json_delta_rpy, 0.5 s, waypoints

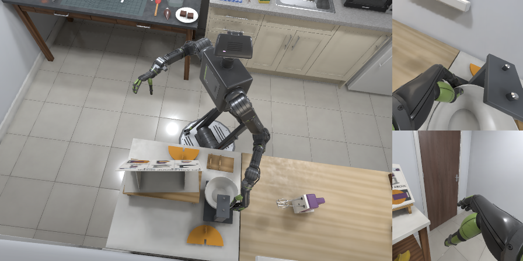R 440 -226 971, 43 60 -67, 89 -14 44, 92, tips 15 -7 124, 21 100 126, 4 100 125, -12 101 122, -28 100 104. L 254 631 884, 75 -6 -66, 8 -98 17, 0, tips 16 -42 124, 21 -53 126, 6 -52 124, -12 -48 121, -28 -49 110. Base. Camera 644 724 2295, -26 -38 -89, -90 44 8

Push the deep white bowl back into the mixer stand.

{"right": {"position": {"x": 0.2, "y": 0.1, "z": -0.1}, "thumb": {"thumb_x": 0.0, "thumb_y": 0.1, "thumb_z": 0.0}, "index": {"index_x": 0.0, "index_y": -0.1, "index_z": 0.0}, "middle": {"middle_x": 0.2, "middle_y": -0.8, "middle_z": 0.5}, "ring": {"ring_x": 0.0, "ring_y": 0.2, "ring_z": 0.0}, "little": {"little_x": 0.2, "little_y": -0.3, "little_z": 1.0}}, "left": {"position": {"x": 0.4, "y": 1.1, "z": -1.9}, "rotation": {"roll": -0.3, "pitch": -0.1, "yaw": 0.0}, "thumb": {"thumb_x": 0.5, "thumb_y": -12.0, "thumb_z": -5.0}, "index": {"index_x": -0.5, "index_y": 7.5, "index_z": -3.0}, "middle": {"middle_x": -0.5, "middle_y": 4.0, "middle_z": -2.0}, "ring": {"ring_x": 0.0, "ring_y": 2.0, "ring_z": -1.0}, "little": {"little_x": 0.0, "little_y": -0.8, "little_z": 0.0}}}
